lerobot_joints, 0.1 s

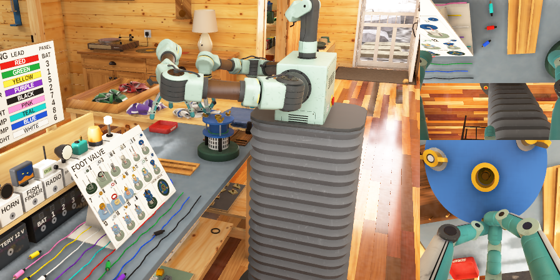R joints 75 39 -68 99 -148 131 141, 515 -219 980, 1 -1 -100, 67 74 0, 4, tips 0 -5 143, 14 -8 142, 8 3 136. L joints 96 30 -80 95 -130 128 -41, 512 136 1084, 0 0 -100, 48 -87 0, 142, tips 0 88 144, 76 -44 143, -76 -44 143. Torso joints 398. Base. Camera -234 1593 1601, 35 -86 -36, -93 -37 -1
{"right_j1.pos": 75.4, "right_j2.pos": 39.2, "right_j3.pos": -68.1, "right_j4.pos": 99.3, "right_j5.pos": -148.3, "right_j6.pos": 131.1, "right_j7.pos": 140.7, "right_grip.pos": 3, "right_thumb_x.pos": 0.0, "right_thumb_y.pos": -5.0, "right_thumb_z.pos": 142.7, "right_index_x.pos": 14.0, "right_index_y.pos": -8.3, "right_index_z.pos": 142.4, "right_middle_x.pos": 8.0, "right_middle_y.pos": 2.9, "right_middle_z.pos": 135.9, "left_j1.pos": 95.9, "left_j2.pos": 29.8, "left_j3.pos": -80.2, "left_j4.pos": 94.9, "left_j5.pos": -129.6, "left_j6.pos": 128.0, "left_j7.pos": -40.6, "left_grip.pos": 100, "left_thumb_x.pos": 0.0, "left_thumb_y.pos": 88.1, "left_thumb_z.pos": 143.6, "left_index_x.pos": 76.1, "left_index_y.pos": -44.0, "left_index_z.pos": 143.4, "left_middle_x.pos": -76.1, "left_middle_y.pos": -44.1, "left_middle_z.pos": 143.3, "t1.pos": 397.7, "forward.pos": 0.0, "left.pos": 0.0, "turn_left.pos": 0.0}

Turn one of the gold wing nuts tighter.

{"right_j1.pos": 75.8, "right_j2.pos": 39.0, "right_j3.pos": -68.7, "right_j4.pos": 99.5, "right_j5.pos": -147.5, "right_j6.pos": 130.5, "right_j7.pos": 138.2, "right_grip.pos": 2, "right_thumb_x.pos": 0.0, "right_thumb_y.pos": 1.1, "right_thumb_z.pos": 138.2, "right_index_x.pos": -6.0, "right_index_y.pos": -8.9, "right_index_z.pos": 132.5, "right_middle_x.pos": 5.5, "right_middle_y.pos": 0.9, "right_middle_z.pos": 135.9, "left_j1.pos": 95.8, "left_j2.pos": 29.8, "left_j3.pos": -80.3, "left_j4.pos": 94.8, "left_j5.pos": -129.6, "left_j6.pos": 127.9, "left_j7.pos": -40.7, "left_grip.pos": 100, "left_thumb_x.pos": 0.0, "left_thumb_y.pos": 88.1, "left_thumb_z.pos": 143.6, "left_index_x.pos": 76.0, "left_index_y.pos": -43.6, "left_index_z.pos": 143.4, "left_middle_x.pos": -76.0, "left_middle_y.pos": -44.1, "left_middle_z.pos": 143.4, "t1.pos": 397.7, "forward.pos": 0.0, "left.pos": 0.0, "turn_left.pos": 0.0}
